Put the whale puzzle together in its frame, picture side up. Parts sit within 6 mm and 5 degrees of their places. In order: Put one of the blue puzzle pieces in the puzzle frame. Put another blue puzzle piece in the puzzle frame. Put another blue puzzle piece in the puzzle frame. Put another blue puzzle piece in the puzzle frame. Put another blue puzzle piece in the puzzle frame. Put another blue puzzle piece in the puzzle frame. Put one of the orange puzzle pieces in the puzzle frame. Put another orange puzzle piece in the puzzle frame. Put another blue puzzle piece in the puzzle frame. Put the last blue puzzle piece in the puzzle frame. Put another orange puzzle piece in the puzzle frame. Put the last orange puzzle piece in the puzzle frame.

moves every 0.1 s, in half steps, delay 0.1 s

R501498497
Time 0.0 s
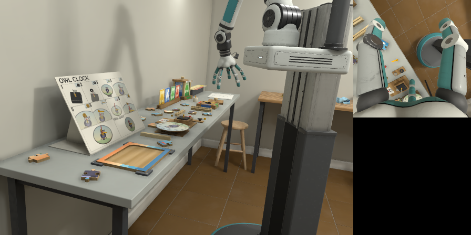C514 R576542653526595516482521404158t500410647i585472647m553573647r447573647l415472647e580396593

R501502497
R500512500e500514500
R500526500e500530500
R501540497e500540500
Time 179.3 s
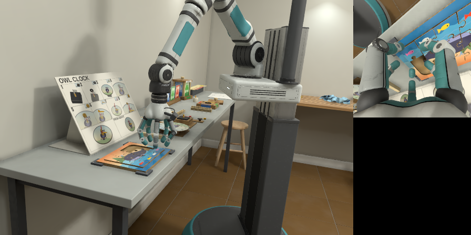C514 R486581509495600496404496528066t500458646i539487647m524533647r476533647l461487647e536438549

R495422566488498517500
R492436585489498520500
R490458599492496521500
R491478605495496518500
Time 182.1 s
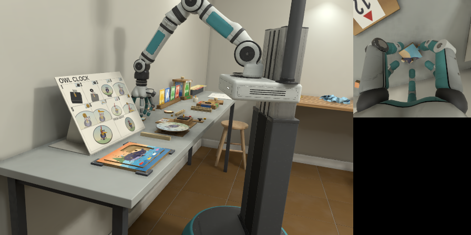C514 R456590629500600500401500512067t500458646i539487647m524534647r476533647l460487647e517447610

R500504500
hold
R502500499
hold
hold
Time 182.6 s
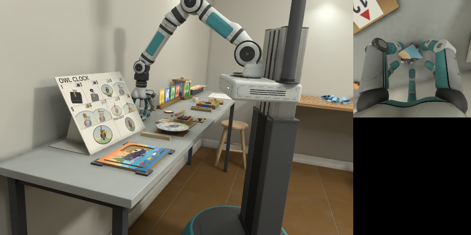C514 R456591629500600500401500512067t500458646i539487647m524534647r476533647l460487647e516448610

hold
hold
hold
R502498499
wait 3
R504504500500502500500
R506510499500504500500
R506514499
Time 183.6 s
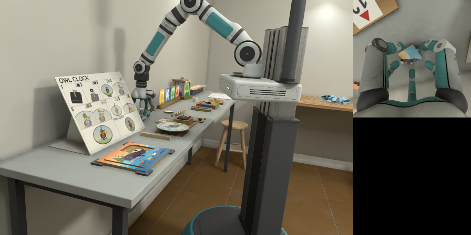C514 R457592629500600500401500513067t500458646i539487647m524534647r476533647l460487647e516448610

R503514501
R501512502
R501508502
hold
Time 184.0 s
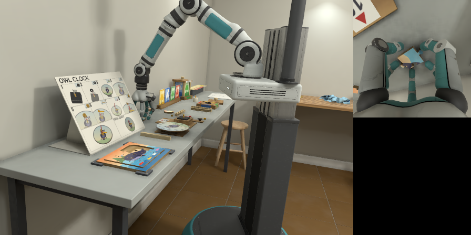C514 R457595629500600500401500514067t500458646i539487647m524534647r476533647l460487647e515450610

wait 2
Rt500503500i496502500m498497500r502497500l504501500
R502500499t500504500i494502500m497496500r503496500l505502500
Rt500504500m497496500r503496500l505502500
Rt500504500i494502500m497496500r503496500l505502500
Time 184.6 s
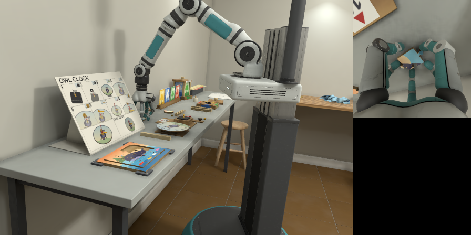C514 R457595629500600500401500514061t500461646i536488647m522531647r477531647l464488647e515450610

Rt500504500i497501500m497496500r503495500l505502500
Rt500504501i499500500m500499500r501499500l501500500
Rt500504500i499500499
Rt500505500l500500499
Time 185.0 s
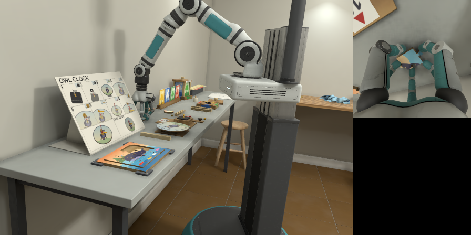C514 R457595629500600500401500514055t500466647i535488648m521529647r479529647l465488647e515450610

Rt500506499
Rt500505500
Rt500501500i495502499m497496499r503496499l505502499
hold
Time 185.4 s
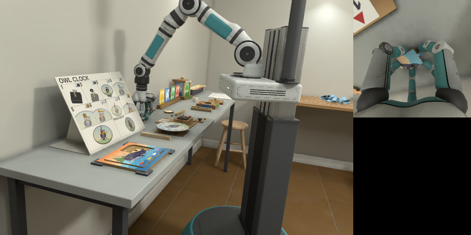C514 R457595629500600500401500513052t500470647i534489647m521529647r479529647l465489647e515450610

Rt500500499
Rt500501499i497501499
Rm498497499l504502499
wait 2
R504480498500494500500r502496499
R506456495500486500500
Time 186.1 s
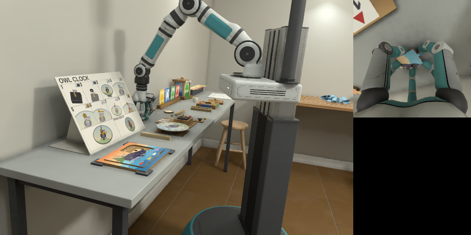C514 R457594629500600500401500512052t500469647i534489647m521529647r480529647l465488647e515449610

R510430489502480504500
R518414477504476509500
R532412459505474515500
R542420443506472519500
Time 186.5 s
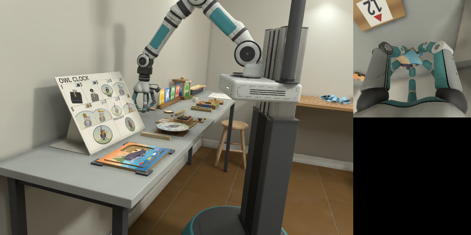C514 R461577623493600502400493495052t500469647i534488647m521529647r480528647l465488647e527435605

R553442428507472521500
R557466417505474522500
R551484409504474518500
R542492404502474514500
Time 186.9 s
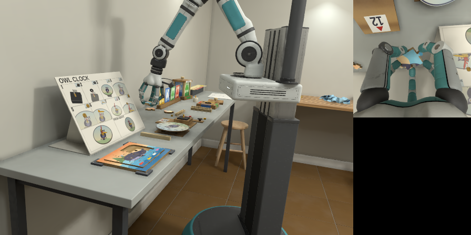C514 R472568603476597504407478472051t500469647i534488647m521529647r480528647l465488647e542423595

R527498400500474509500
R515498397498474505500
R507498394498472501500i497502499r501496499
R505500395498472501500
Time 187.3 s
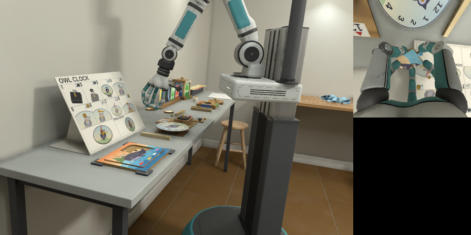C514 R475568583472596499414475456051t500469647i534489647m521529647r480528647l465488647e546421587

R502500394498474501500
R504498393497474499500
R504498393497472499500
R503498395498472501500
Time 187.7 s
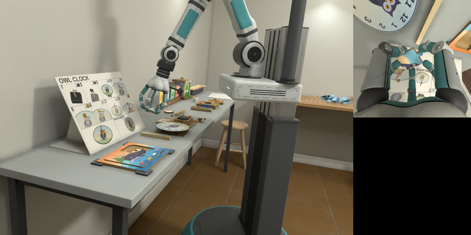C514 R476568557473596492426474437051t500469647i534489647m521529647r480528647l465488647e546422579

R503498395500474500500
R502498394499474498500
R504500393502472495500
R503502395504472489500
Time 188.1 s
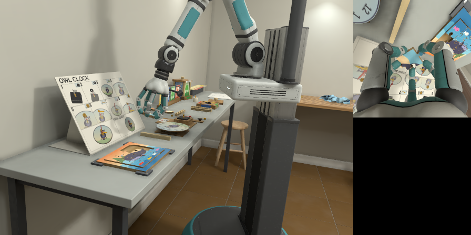C514 R476568536476597489438476425051t500469647i534489647m521529647r480528647l465488647e544425569

R502514398510474482500
R501528401512474479500
R501546416512474479500
R501560438511474482500
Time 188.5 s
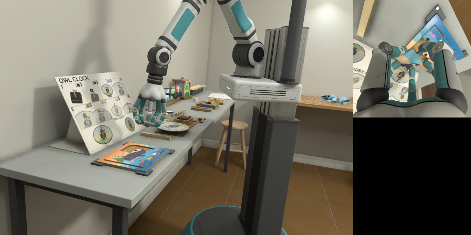C514 R477575515492600495452492413051t500469647i534489647m521529647r480528647l465488647e536434556

R501560462509474487500
R501554478507474490500
R503540488503478497500
R503530497500482500500t500502499i497501499l503503499
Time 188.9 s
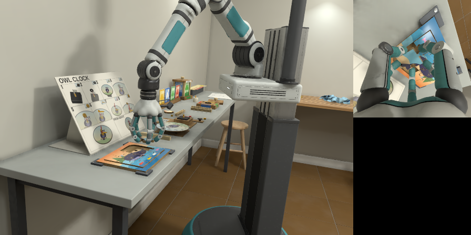C514 R477588509500600501470501405051t500469647i534489647m521529647r480528647l465488647e529445548

R503518501
R501510502
hold
R501500502
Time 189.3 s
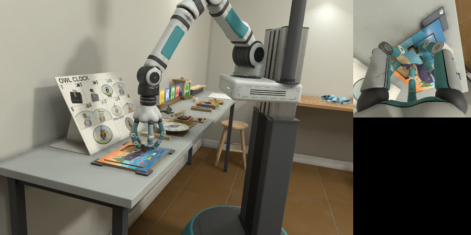C514 R477590509500600500473500404051t500469646i534489647m521529647r479528647l465488647e527447547

hold
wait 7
R502496504
hold
hold
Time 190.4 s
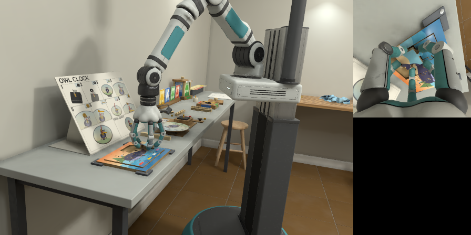C514 R477590509500600500473500404051t500469646i534489647m521529647r479528647l465488647e527447547

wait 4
R503502501500498500500
R502504499
R502504499
R501502502
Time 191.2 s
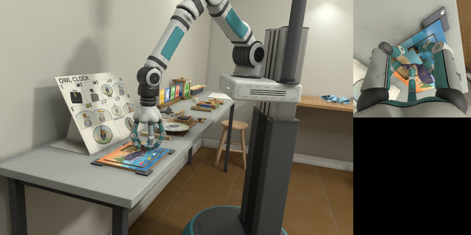C514 R477591509500600500473500404051t500469646i534489647m521529647r479528647l465488647e527448546

hold
hold
R503500501
hold
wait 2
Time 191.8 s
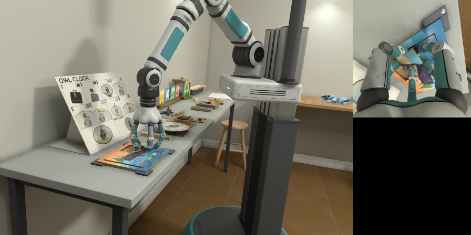C514 R477592509500600500473500404051t500469646i534489647m521529647r479528647l465488647e527448546

hold
R503498503
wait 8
Rt500499500i501500500m501501500r499501500l499500500
hold
hold
Rt500499500i501500500r499501500l499500500
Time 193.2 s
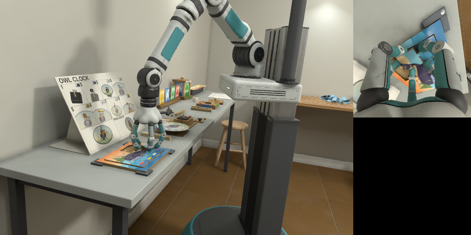C514 R477592509500600500473500404054t500468646i535488647m522530647r479529647l464488647e527448546

Rm501501500
Rl499500500
Ri501499500l499500500
Rm501501500r499501500
Rm501501500l499500500
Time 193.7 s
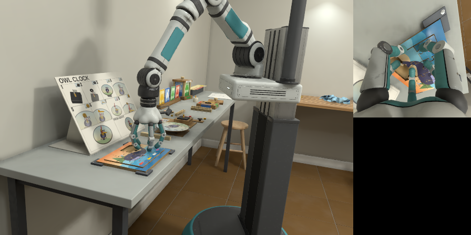C514 R477592509500600500473500404056t500467646i536488647m523531647r478530647l462488647e527448546

Ri501500500
Rm501501500l499499500
Ri501500500
R501494502t500495500i499501500m499499500l502501499
R502478504497504503500
R502456510495510504500
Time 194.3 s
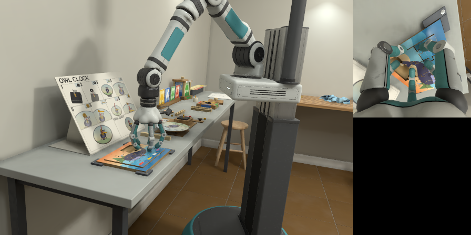C514 R477590509499600500472499404058t500464646i536488647m523531647r478530647l463488646e528446547

R503432525493514508500
R501418541491514513500l501500500
R503420565487516519500
R502434587486516522500
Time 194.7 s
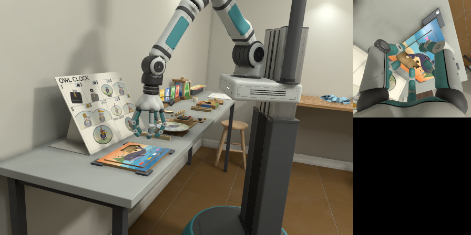C514 R477576515491599494464491407059t500462646i536489647m522530647r478530647l464488646e537433558

R502458602489516520500
R500478607492516517500
R501490609497518512500
R501496609500518509500
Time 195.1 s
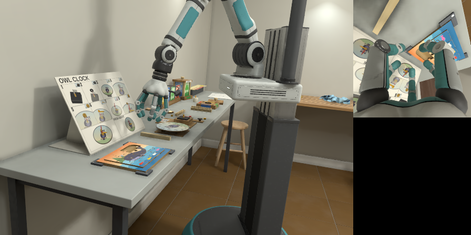C514 R476568537476596488455478413059t500462646i536489647m522530647r478530647l464488646e545424571

R499498610502516504500
R497498611504516500500
R499500610504518498500
R499500610504518500500
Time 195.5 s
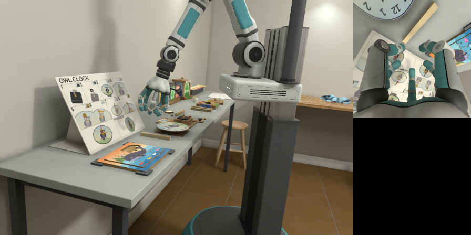C514 R476568560473596492445478420059t500462646i536489647m522530647r478530647l464488646e546422580

R500500612504516500500
R500498612504516500500
R498498613504518500500
R497498611504518500500
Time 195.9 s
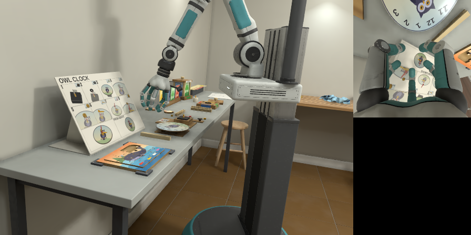C514 R476568584472596498435480427059t500462646i536489647m522530647r478530647l464488646e546421588

R496498612506518499500
R496498612506518499500
R493500611504516500500
R493498611503516503500
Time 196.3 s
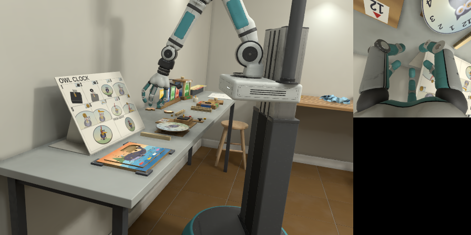C514 R474568608473596504426482435059t500462646i536489647m522530647r478530647l464488646e545422596

R493498611505518502500
R493498611505518502500
R492498609505518502500
R492496609504518505500
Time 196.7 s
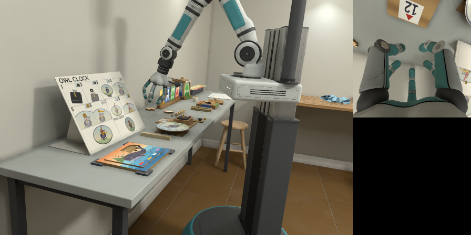C514 R472568631472596510419482445059t500462646i536489647m522530647r478530647l464488646e543425605

R494498608504516505500
R495498610505516502500
R495498610502516499500
R492498609498518496500
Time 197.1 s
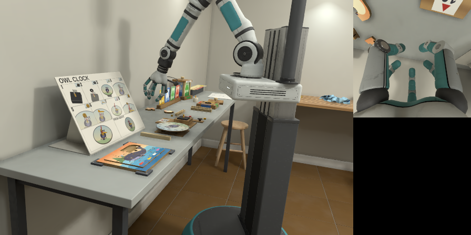C514 R471568655472595516413482455059t500462646i536489647m522530647r478530647l464488646e541428615

R490500610496518491500
R490506608492516486500
R484516606486514480500
R479530599483510477500
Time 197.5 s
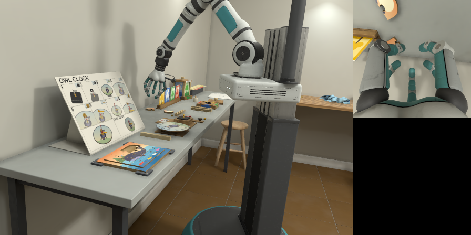C514 R468569679482597513407487467059t500462646i536489647m522530647r478530647l464488646e535438627

R477548581484506479500
R479560560488502483500
R484562538491500489500
R490554522494500492500
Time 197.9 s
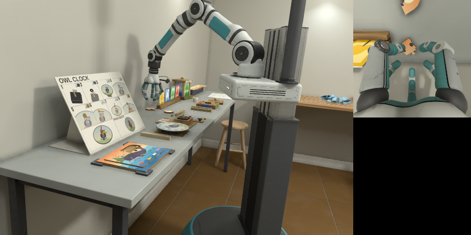C514 R464581695497600502404498471059t500462646i536489647m522530647r478530647l464488646e526458640

R496540511
R497528503500500500500
R500518500
R502510499
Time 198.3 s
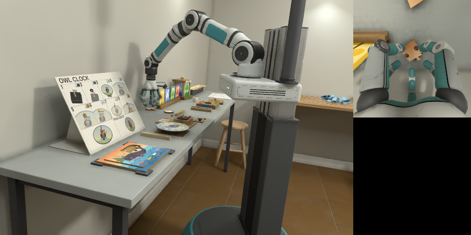C514 R463590697501600499404500471059t500462646i536489647m522530647r478530647l464488646e523466643

R502502499
R501500497
hold
hold
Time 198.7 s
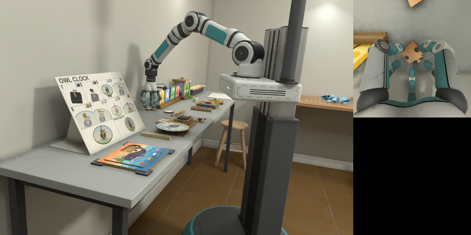C514 R463591697500600500404500471059t500462646i536489647m522530647r478530647l464488646e523466643

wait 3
R503496497
hold
R501498497
R501498497
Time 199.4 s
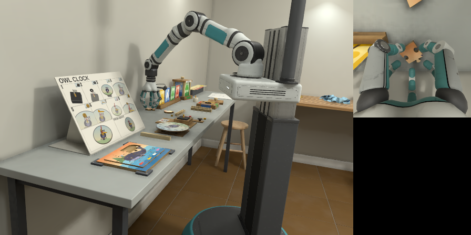C514 R463591697500600500404500471059t500462646i536489647m522530647r478530647l464488646e523466643

hold
hold
R505504498500502500500
R508510499500504500500
R508514499
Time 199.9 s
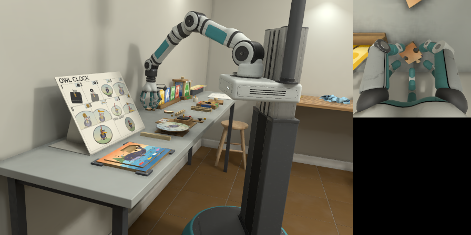C514 R463592697500600500404500472059t500462646i536489647m522530647r478530647l464488646e523466643

R505512498
R503510497
R501508497
hold
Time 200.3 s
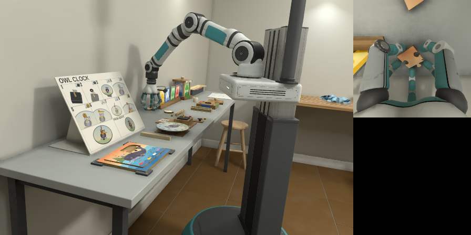C514 R464595696500600500404500473059t500462646i536489647m522530647r478530647l464488646e522468643

R502498499
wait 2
Rt500503500i496501500m498497500r502497500l502501500
Rt500505500i495501500m497496500r503496500l504501500
Ri495501500m497496500r503496500
Rt500505500i495502500m497496500r503496500l504501500
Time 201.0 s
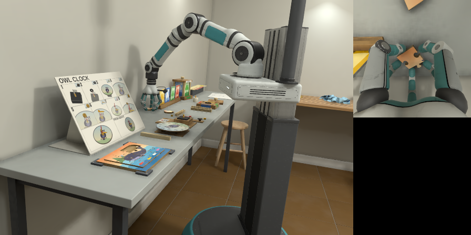C514 R464595696500600500404500473052t500466647i532490647m520527647r480527647l467489646e522468643

Rt500499500i495502500m500499500r503496500l504502500
Rt500499500i495502500r500500499
Rt500503499i498501499m498497499r502497499l501501500
Rt500505498i497500498m497496498l502500499
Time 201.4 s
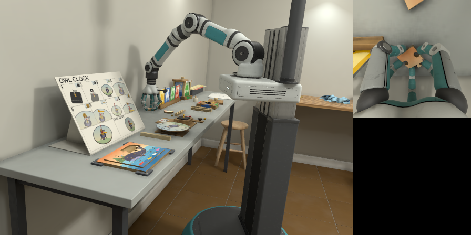C514 R464595696500600500404500473051t500465647i529491647m520527647r481527647l469490647e522468643

Rt500505499
Rm498497499r502497499
hold
Rl503500499
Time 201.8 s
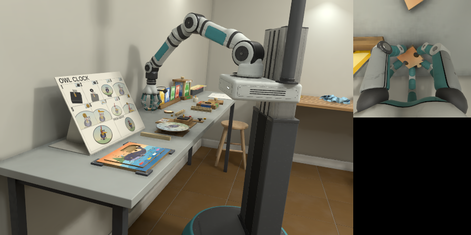C514 R464595696500600500404500473049t500466647i529491646m519526646r481526647l469490646e522468643

hold
R501488497
R503468497
R506442489502500504500
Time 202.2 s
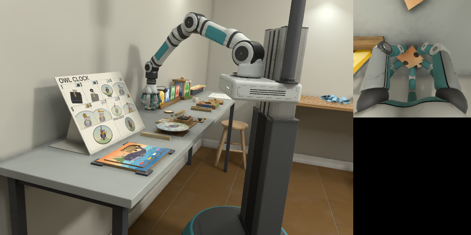C514 R464592696500600500404500473049t500466647i529491646m519526647r481526647l469490646e523466643

R512420477504500505500
R515410460508500507500
R520414438510500513500
R522430418515496518500
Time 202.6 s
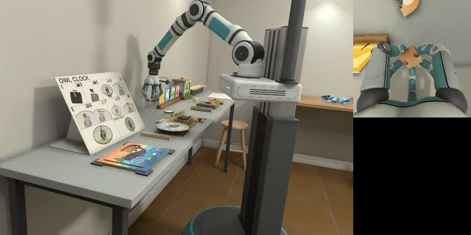C514 R466575688493600505404495473049t500466647i529491646m518526647r481526647l469490646e530447634

R522454402518486520500m500497499r500497499
R518476393518474520500
R514488390516466517500
R512494391513464509500
